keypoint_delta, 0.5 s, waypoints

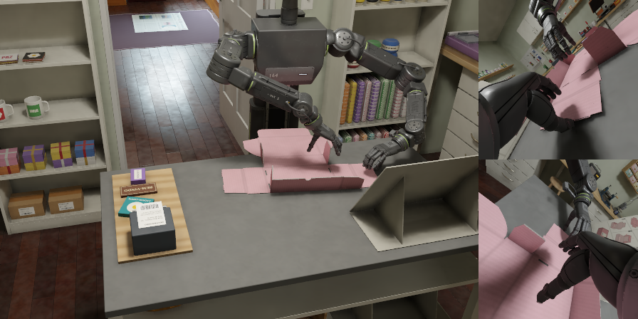R 311 889 1526, -4 100 0, 100 4 2, 81, tips 13 -11 103, 17 90 104, 3 89 105, -11 90 102, -23 85 87. L 487 944 1510, -44 87 -23, 77 49 40, 50, tips 13 -8 105, 18 -70 106, 3 -71 105, -10 -71 102, -23 -70 93. Base. Camera 975, 1 52 85, 100 -1 0

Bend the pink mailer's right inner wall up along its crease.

R536559507503501498503499502t500500500i500500500m500500500r500500500l500503499 L500500500497497499504502502t500500500i500500500m500500500r500501500l499497498 B500500500
